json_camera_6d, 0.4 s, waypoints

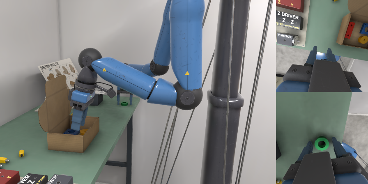R -86 69 1621, -4 93 37, 100 1 8, 68. L -202 108 851, -23 94 26, 13 -24 96, 35. Base. Camera 478, 3 -97 -24
{"right": {"position": [-0.086, 0.069, 1.621], "rotation": [-0.066, -0.371, 0.926, 0.997, 0.011, 0.075], "gripper": 0.068}, "left": {"position": [-0.202, 0.108, 0.851], "rotation": [-0.963, -0.260, 0.067, 0.131, -0.235, 0.963], "gripper": 0.035}, "base": [0.000, 0.000, 0.000]}

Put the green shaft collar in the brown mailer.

{"right": {"position": [-0.086, 0.068, 1.620], "rotation": [-0.066, -0.372, 0.926, 0.997, 0.011, 0.076], "gripper": 0.028}, "left": {"position": [-0.202, 0.108, 0.851], "rotation": [-0.963, -0.260, 0.067, 0.131, -0.236, 0.963], "gripper": 0.035}, "base": [0.000, 0.000, 0.000]}
